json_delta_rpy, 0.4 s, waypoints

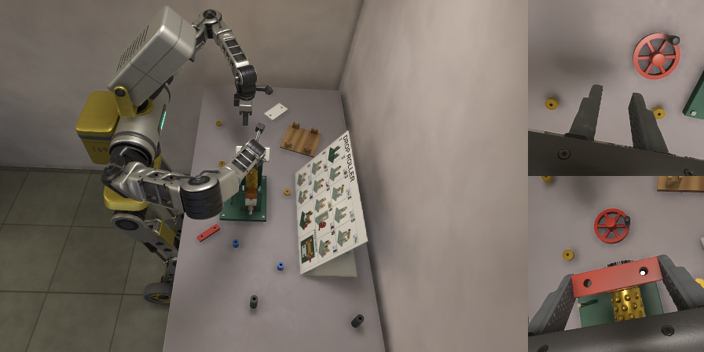R 395 10 186, 0 60 -80, 100 0 0, 84. L 360 221 152, 0 0 -100, 2 -100 0, 29. Base. Camera 393 -799 1166, 4 59 -80, 100 2 6

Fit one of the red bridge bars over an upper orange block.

{"right": {"position": {"x": -0.1, "y": 0.1, "z": -9.5}, "grip": 0.67}, "left": {"position": {"x": -0.1, "y": 0.1, "z": 0.3}, "rotation": {"roll": 0.0, "pitch": 0.0, "yaw": -0.3}}}
